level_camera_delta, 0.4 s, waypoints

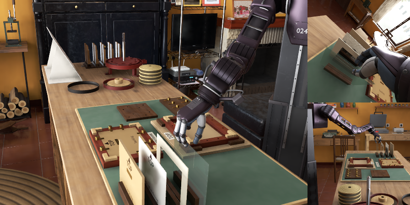R 103 395 770, 0 100 0, -94 0 -35, 17, tips 13 24 105, 19 54 105, 5 54 105, -8 34 55, -18 33 50. Base. Camera 568, 1 35 94, 100 -2 0

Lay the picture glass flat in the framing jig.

R500528501499500500499t500500501i500500500m500500500r500500500l500500500 B500500500
